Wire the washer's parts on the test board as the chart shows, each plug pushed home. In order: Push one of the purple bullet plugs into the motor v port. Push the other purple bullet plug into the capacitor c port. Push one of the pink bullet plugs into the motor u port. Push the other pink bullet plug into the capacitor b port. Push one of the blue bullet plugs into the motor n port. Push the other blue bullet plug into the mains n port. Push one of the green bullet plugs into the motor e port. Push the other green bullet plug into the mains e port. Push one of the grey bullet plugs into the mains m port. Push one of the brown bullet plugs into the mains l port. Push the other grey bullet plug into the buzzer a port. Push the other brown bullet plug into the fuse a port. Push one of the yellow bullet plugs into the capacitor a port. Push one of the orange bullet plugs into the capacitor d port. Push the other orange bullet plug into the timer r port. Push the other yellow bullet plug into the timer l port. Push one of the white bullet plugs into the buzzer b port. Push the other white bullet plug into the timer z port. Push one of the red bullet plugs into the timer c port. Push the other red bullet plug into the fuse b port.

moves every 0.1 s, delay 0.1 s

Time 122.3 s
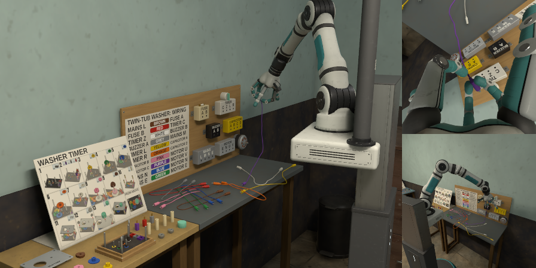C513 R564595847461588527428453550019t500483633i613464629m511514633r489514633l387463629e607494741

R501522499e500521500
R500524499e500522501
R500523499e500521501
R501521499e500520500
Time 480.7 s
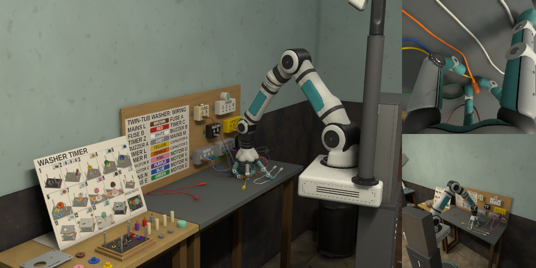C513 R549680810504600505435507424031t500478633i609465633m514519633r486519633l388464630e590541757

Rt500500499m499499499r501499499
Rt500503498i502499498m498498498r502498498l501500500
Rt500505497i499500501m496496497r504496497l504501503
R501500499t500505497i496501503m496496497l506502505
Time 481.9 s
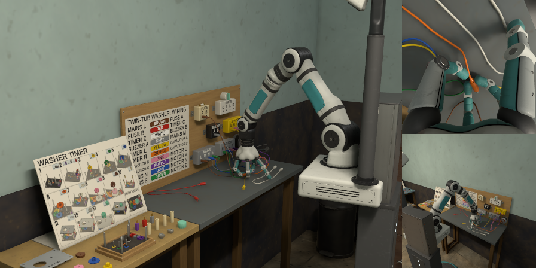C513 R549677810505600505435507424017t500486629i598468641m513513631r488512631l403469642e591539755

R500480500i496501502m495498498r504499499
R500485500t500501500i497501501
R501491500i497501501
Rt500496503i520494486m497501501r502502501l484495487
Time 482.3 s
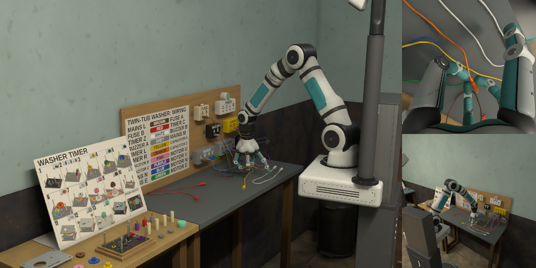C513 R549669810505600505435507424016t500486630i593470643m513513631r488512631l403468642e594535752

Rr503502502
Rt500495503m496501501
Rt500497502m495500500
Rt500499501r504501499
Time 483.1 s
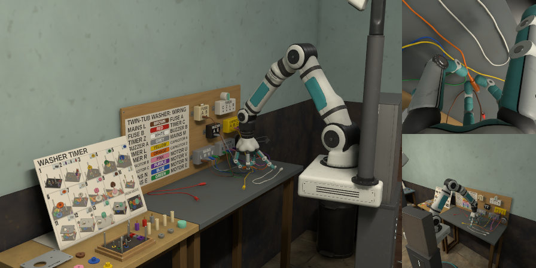C513 R549668810505600505435507424021t500482633i612464630m512515634r488515634l388464630e594535751

R504494498500501501500m493499497r506499497
R514481496499504502500m493499497
R524468497498508503500r507499497
R530458502497513504500m492498496
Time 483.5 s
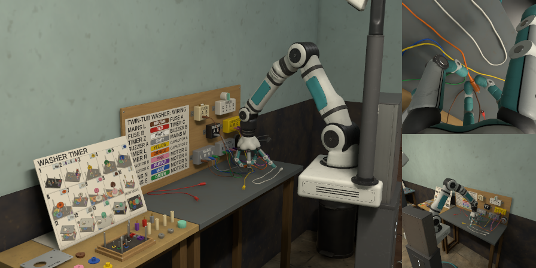C513 R553663810503600504432505427021t500483633i612464630m512514634r488515634l388464630e600530747

R530455509495518505500
R528456515494522507500t500501499r508499496
R524460521494525508500m492498496
R519463526495526509500m491498495r508498496
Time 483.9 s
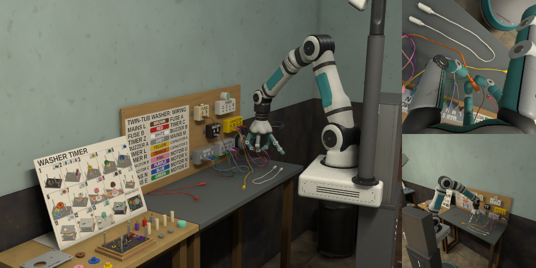C513 R563646813495600499416495445020t500483633i612464630m512514634r488515633l388464630e610526742

R514466531496526510500r509498496
R509469533497527511500
R504473536498527512500t500501500
R499476538499526513500
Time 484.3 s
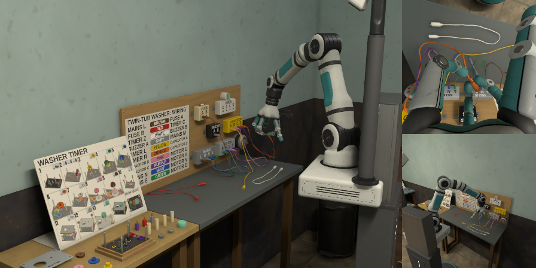C513 R569631826479598497404479483020t500483633i612464630m511514633r488514633l388464630e616525743

R494479540501526513500m490499495r510498495
R489482542502525512500
R483486543503524511500
R478490545504523511500t500501499r511498495
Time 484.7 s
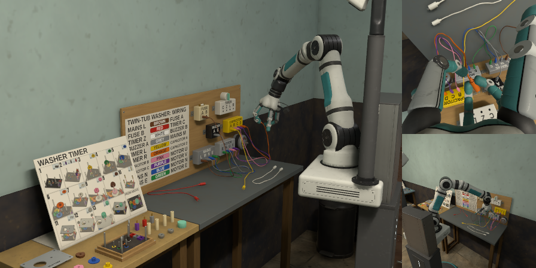C513 R566622844462592509410461520019t500483633i612464630m511514633r488514633l388464630e617527748

R473495545505521510500m489499495
R469502543505517508500
R467507538505513506500
R469510530503508504500r512498495
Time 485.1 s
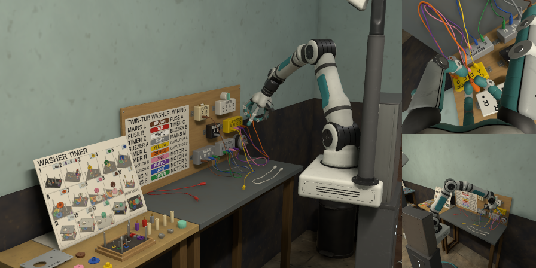C513 R554620864455585526427448544019t500483633i612464630m511514633r488514633l388464630e613532757

R474510521502503502500
R482506512m488499495
R489501506
R492498504r513497494
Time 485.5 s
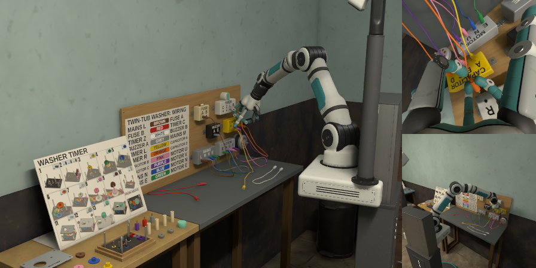C513 R543624875454583531432445548019t500483633i612464630m511514633r489514633l388464630e607539765

R494498503
R497497501
R501495499m487499495
R503494499501500501500
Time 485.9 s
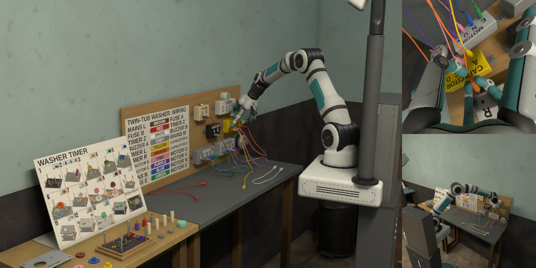C513 R540623876454583532432444547019t500483633i612464630m511514633r489514633l388464630e606540766

R504493499
R504491499501500501500r514498493
R504489500502500502500m486499494
R504490500
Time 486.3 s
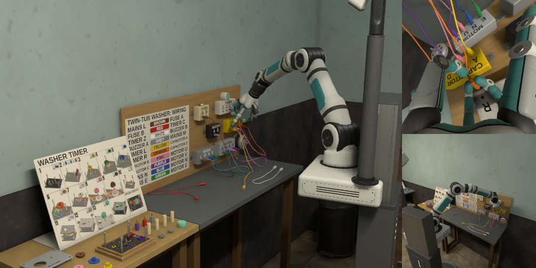C513 R541621877453582533433443547018t500483632i612464630m511514633r489514633l388464630e607539765

R504491499r514498493
R505493497m486499493
R507494495500500500500t500499501
R508493493498500497500m485498492r514498492
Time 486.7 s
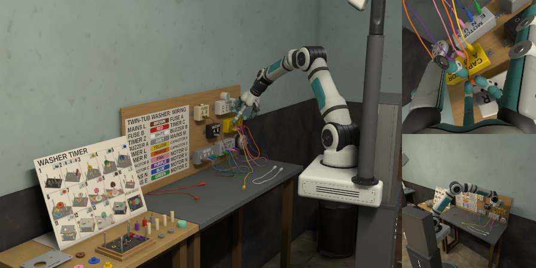C513 R543618876452581533433442546018t500484631i612464630m511514634r489514634l388464630e608538764

R507492493495500494500t500498501
R504493494494500492500t500499501
R502495496495500492500m485498492
R501497498497501495500r514499492
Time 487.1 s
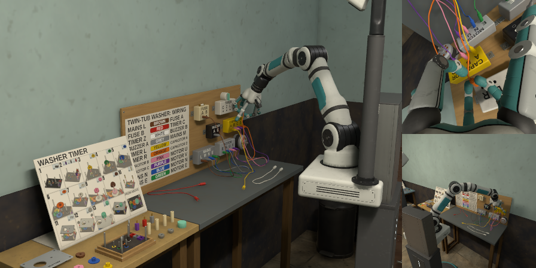C513 R545616874460587528428451550019t500482633i612464630m511514634r489513633l388464630e607538764

Rm485498491r515499492
Rm484497491
hold
Rt500501500m484497491
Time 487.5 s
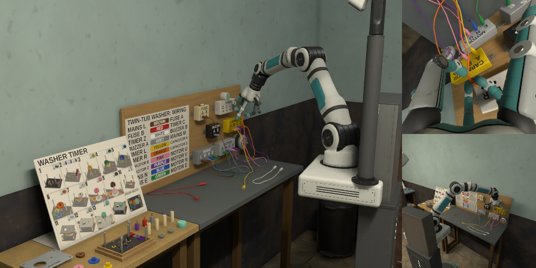C513 R545615874463589527427454551019t500482633i612464630m511515633r489513632l388464630e607539765

hold
R500499498
Rm483497490
R500498498
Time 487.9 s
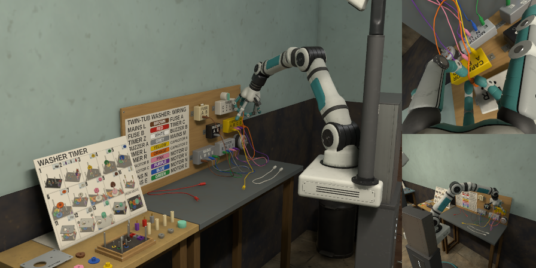C513 R545616874463589527427454551019t500483633i612464630m511515633r489513632l388464630e607539764

Rr515500493
Rt500500499
Rm483496490
hold
Rm482496489r516500493
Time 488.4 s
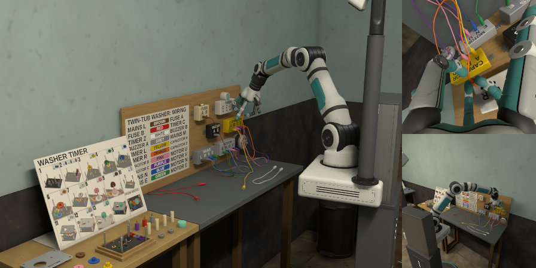C513 R545615874463589527427454551019t500483632i612464630m511515633r489513632l388464630e607539764

hold
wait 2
R498495500500495500500r516501493
R495493502500492500500m482496488
R494495504499495500500m481495488
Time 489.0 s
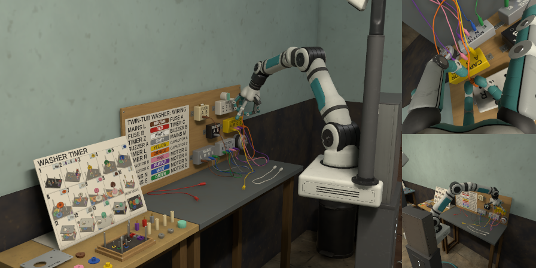C513 R544614874461589524424454547019t500483632i612464630m511515633r489513632l388464630e606540766

R494498504500498501500
R496498503502500503500t500501500r517501494
R497497503504501506500
R497496503506502509500m481496488
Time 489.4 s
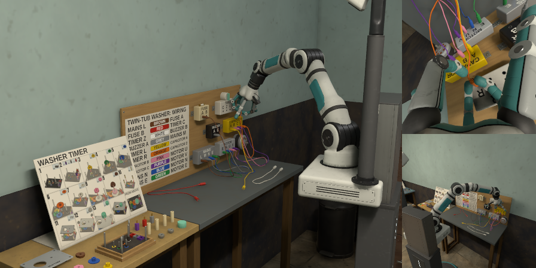C513 R542614876459588525425452545018t500483632i612464630m511513633r489513632l388464630e606541767

R496497503507503510500r517502494
R497497502505502507500t500500501
Rm480500490r517504495
R498497500t500499501m480501491
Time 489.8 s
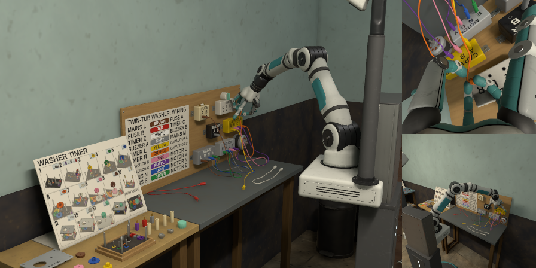C513 R541614877450581532432441544015t500484633i612464630m511510631r489511631l388464630e608538765

Rm480502491r518505495
R498496499501500501500
R496496500504501505500m480503492r518506496
R494497501506502509500
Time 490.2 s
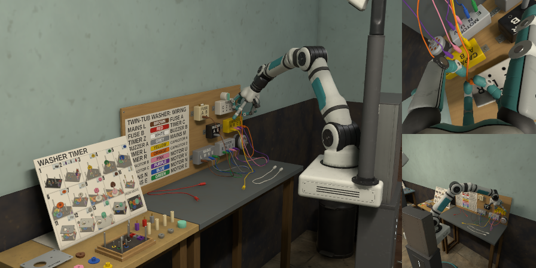C513 R541614877448579533434438543016t500483633i612464630m511510631r489511631l388464630e608538764

R493497501507502510500t500500499m480504492r519507496
R493497502506502508500m480505493r519508496
R493497503504501505500m480506494r520509497
R493497503m480508495
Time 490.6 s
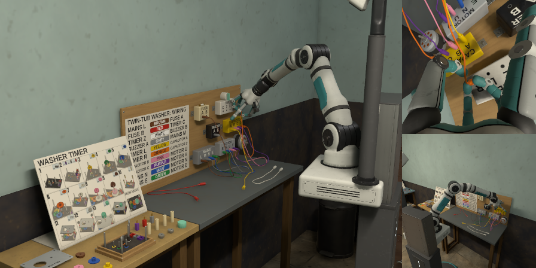C513 R540614878441570540442429540015t500483632i612464630m510509629r488511631l388464630e610536762

R493498503r520510498
Rm480509495r521510497
R495498502m479510496
Rm479511496r522511497
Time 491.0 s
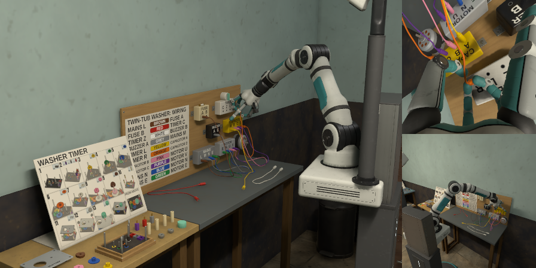C513 R539614878441570540443428539016t500483632i612464630m510510630r488512632l388464630e609537763

R494498502m479512497
Rr522512497
Rm479513497r523512497
Rm479514497
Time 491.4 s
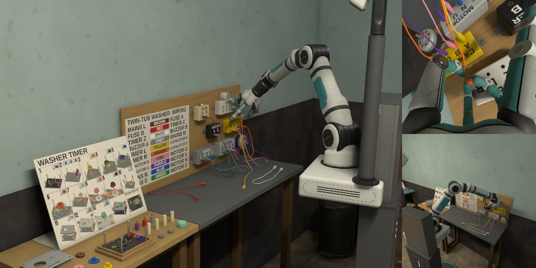C513 R539614878441570541443428539016t500483632i612464630m510510631r488512632l388464630e609537763

R495498502t500498500m480516497r522514496
R497499501t500495500m482520497r520518496
R500500501t500492500m484524497r516522496
R500500500t500490500m486526497r513524496
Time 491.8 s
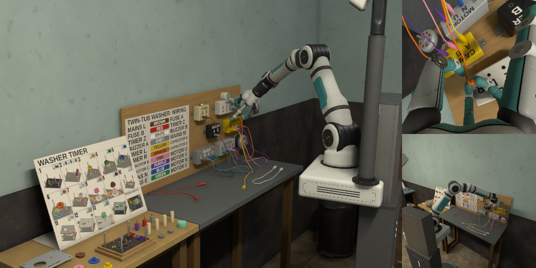C513 R540615878441570540443428539027t500478632i612464630m512517631r490518632l388464630e610536762

R499498500m487524498r511522497
R499496500m487520498r512520497
R499495500m486518498r512517498
R499495500r511514499
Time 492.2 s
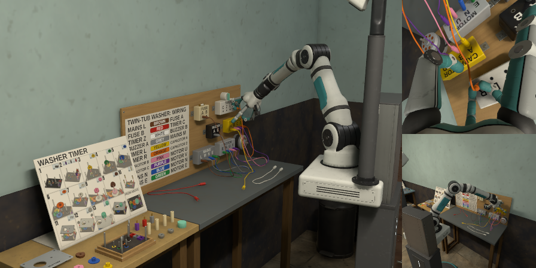C513 R541617877441570540442428539046t500471632i612464630m512530631r489530631l388464630e610536762

R499495500m487513499r511512499
R499494500m488510499r511509499
R499494500m488508500r510507500
R501493499m489507500r510506500
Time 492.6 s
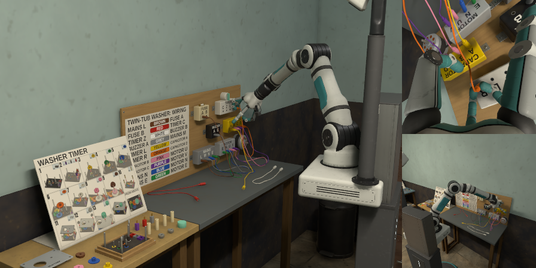C513 R542617876441570540442428539050t500471632i612464630m512532632r488533632l388464630e610536762

R504492497m489505499r509504499
R509490494m490503498r509502498
R514489490m490501497r509500497
R520488486m491498496r509497496
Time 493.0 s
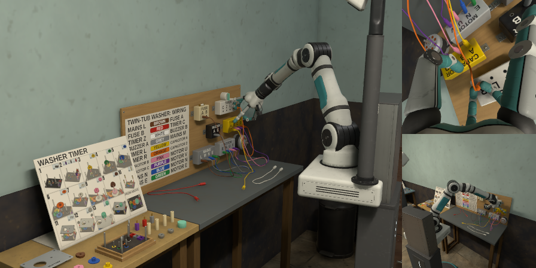C513 R545615874441570540442429539054t500471632i612464630m513536636r487536636l388464630e612533759

R524489483t500498500m502497500r498496500
R526491480498500498500t500501500m513494503r488495503
R528492478496499495500m513495503r488496503
R525497471496495493500r493497501
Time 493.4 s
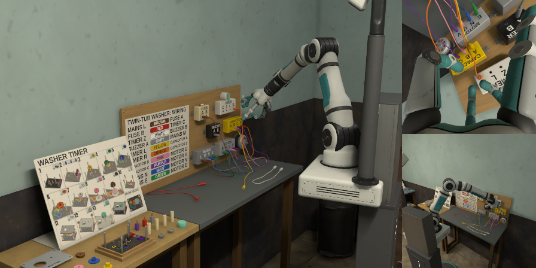C513 R556611866443572539440431541049t500471632i612464630m518529636r482530636l388464630e617528751

R520504465495489492500
R514511460495484491500t500497501m501499500r499499500l499500499
R510515456495480489500i499500500l500500499
R505518455495478488500t500499500i500500499m499498496r501498496l499499499
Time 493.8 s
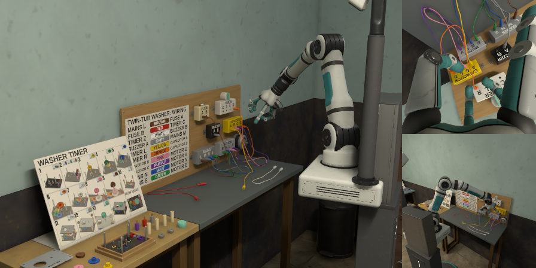C513 R563615852446580525426440532050t500470633i612464630m521528636r480528636l389464631e619526746

R502520456496477489500t500502499m497497496r503496496l498499498
R499522457497477489500i503499497m497497497
R497523458498477488500m497496499r503496499
R494523458499477488500t500501500
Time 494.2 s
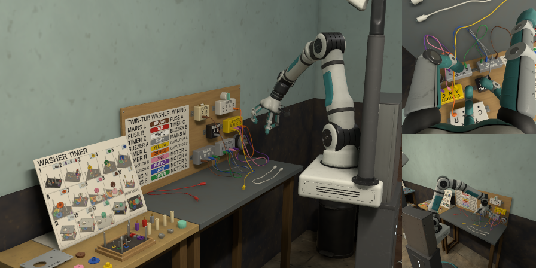C513 R563625830458590502410457503043t500471632i609465632m517524633r483524632l388464630e618524742

R493524459500477489500r501498500
R492525460501477489500
R491526461502477489500t500501500i502499498
R490526461503477490500
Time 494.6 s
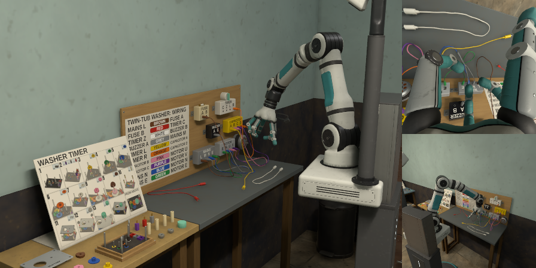C513 R560637813475596492409473470039t500472632i610464632m516522632r484522632l388464630e615524739

R489526461504477490500i504499496
R487527462505478491500
R486528463505478492500
R485529464506478492500
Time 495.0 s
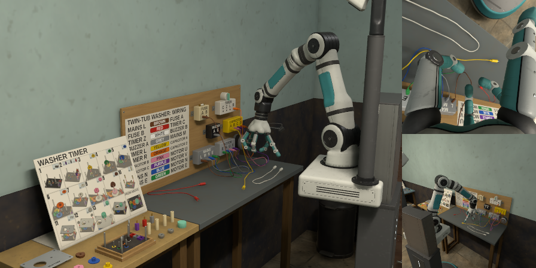C513 R556648798489599493419487442039t500473632i610465632m516522632r484522632l388464630e611524737

R484530465506478493500i502499497
R483530468506480494500
R483528472506482495500
R484524478505486497500i502499498
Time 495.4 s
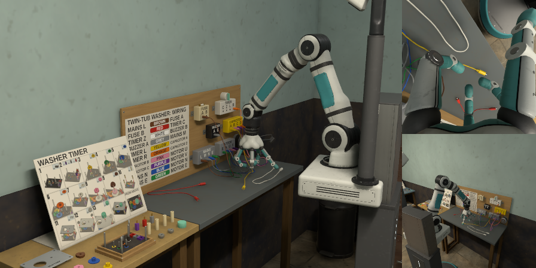C513 R548663782502600502444503417039t500473632i609465633m516522632r484522632l388464630e601526736

R487519484504490498500i502499498
R494511492502494499500
R499503497i504499496
hold
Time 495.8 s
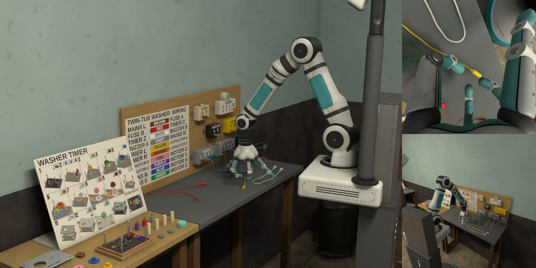C513 R544668778504600506453507412039t500473632i608465633m516522632r484522632l388464630e596528736

hold
hold
hold
R501499501
R502499502
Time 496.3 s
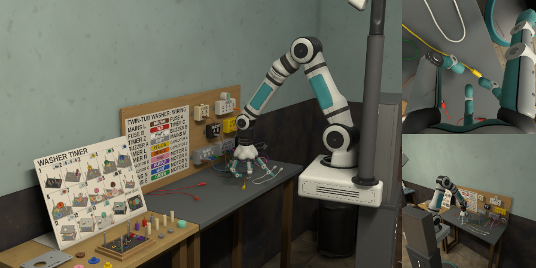C513 R544668778504600506453507412039t500473632i608465633m516522632r484522632l388464630e596528736

hold
hold
hold
R500508499501499500500
